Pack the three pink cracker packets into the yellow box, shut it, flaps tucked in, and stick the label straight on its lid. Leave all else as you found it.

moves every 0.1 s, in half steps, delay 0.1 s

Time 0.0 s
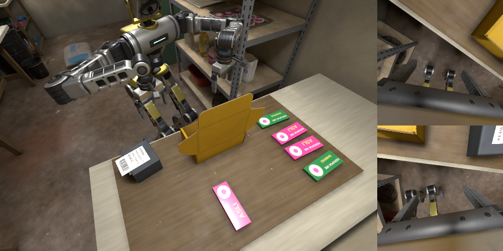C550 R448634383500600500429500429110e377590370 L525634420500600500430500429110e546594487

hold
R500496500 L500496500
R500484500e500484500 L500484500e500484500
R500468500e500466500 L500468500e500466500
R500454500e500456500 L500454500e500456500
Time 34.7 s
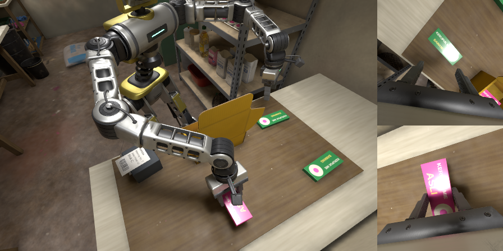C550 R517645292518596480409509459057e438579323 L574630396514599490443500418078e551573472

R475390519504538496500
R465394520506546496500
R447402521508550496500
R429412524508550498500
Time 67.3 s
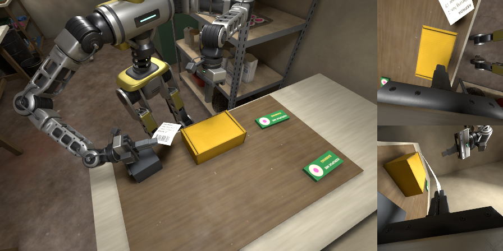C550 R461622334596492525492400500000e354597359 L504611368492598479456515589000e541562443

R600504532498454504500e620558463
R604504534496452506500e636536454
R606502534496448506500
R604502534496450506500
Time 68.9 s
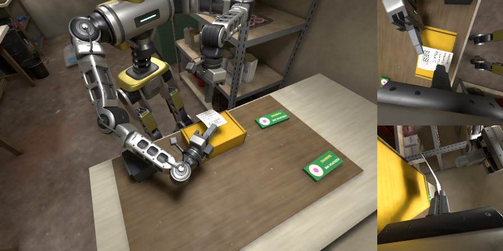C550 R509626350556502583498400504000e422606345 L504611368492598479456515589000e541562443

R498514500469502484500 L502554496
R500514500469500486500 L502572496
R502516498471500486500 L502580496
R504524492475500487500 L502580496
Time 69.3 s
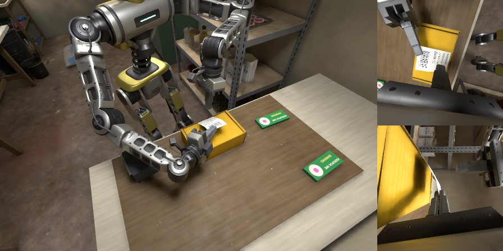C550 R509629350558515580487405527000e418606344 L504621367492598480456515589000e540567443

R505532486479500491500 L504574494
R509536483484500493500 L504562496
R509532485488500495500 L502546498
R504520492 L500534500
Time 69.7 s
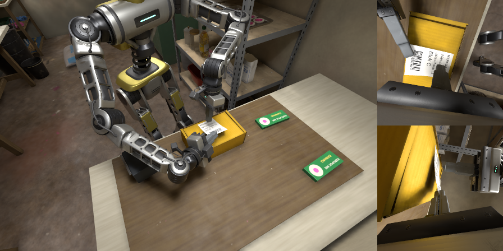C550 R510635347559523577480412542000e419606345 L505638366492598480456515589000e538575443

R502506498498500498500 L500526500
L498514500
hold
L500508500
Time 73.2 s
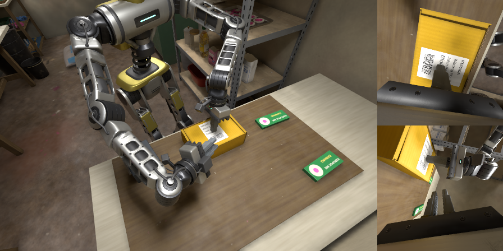C550 R506618327559525577478413545013e425592337 L509642357492598480456515588000e534577437

L523502453
L513516475
L504518496
L500510500
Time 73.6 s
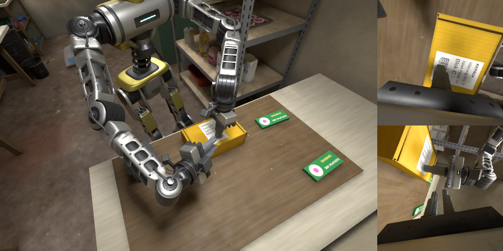C550 R506618327559525577478413545013e425592337 L513642349492598480456515588000e528577431

hold
hold
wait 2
L500496502
L500474502
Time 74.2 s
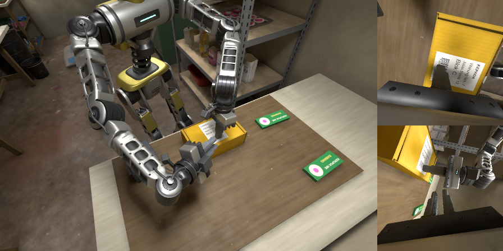C550 R506618327559525577478413545013e426592337 L513642349493598479456515588000e528577431

L500464500
hold
L500496500
hold
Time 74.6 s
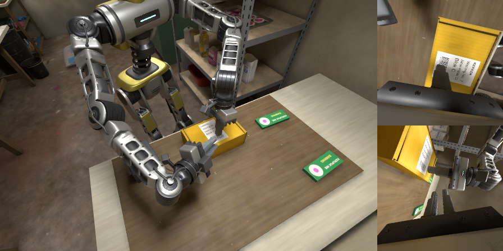C550 R506618327559525577478413545013e426592337 L513637349493598479456515588000e529575431

hold
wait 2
R498500500
hold
hold
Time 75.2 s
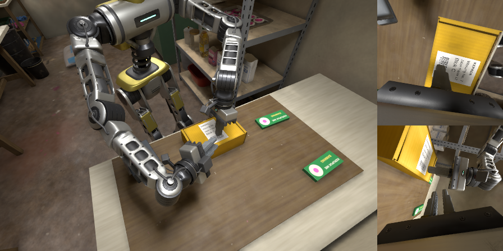C550 R506618327559525577478413545013e425592337 L513637349493598479456515588000e529575431

hold
R500500500500500500540 L515482513500500500540
R500500500500500500540 L528462528500500500540
R500500502500500500540 L538448540500500500540
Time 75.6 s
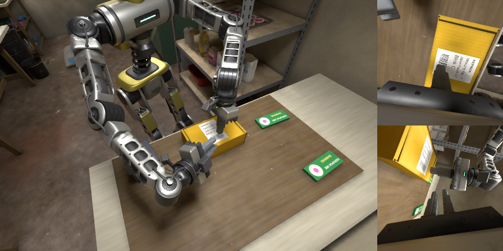C550 R506618327559525577478413545013e425592337 L515634351493598479456515588012e531574432

R500500500500500500540 L543444544500502500533e543466548
R500500500500500500540 L541444544
R500500500500500500517 L538450540
L530460532
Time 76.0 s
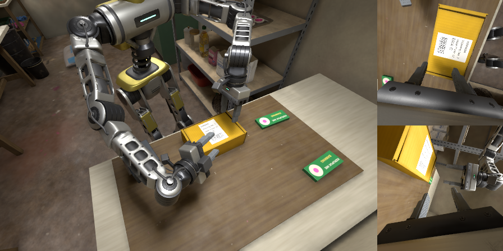C550 R506618327559525577478413545060e425592337 L524622360493598479456516589060e540568442

L519472521
L511486509
hold
hold
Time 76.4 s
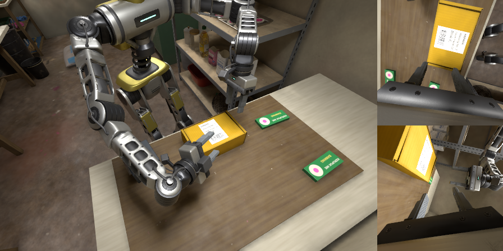C550 R506618327559525577478413545060e425592337 L528617364493598479456516589060e543565447

hold
hold
hold
hold
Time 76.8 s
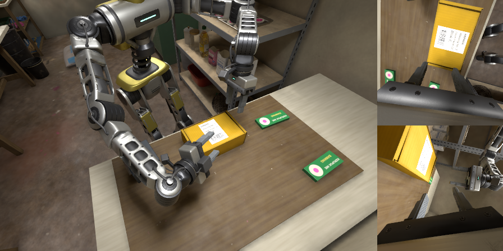C550 R506618327559525577478413545060e425592337 L528617364493598479456515589060e543565447

hold
hold
hold
hold
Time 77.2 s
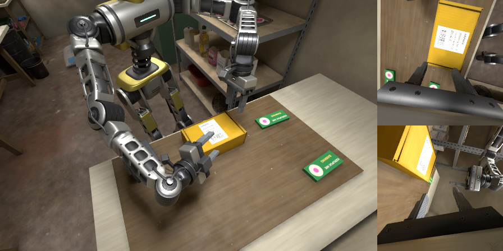C550 R506618327559525577478413545060e425592337 L528617364493598479456515589060e543565447

done
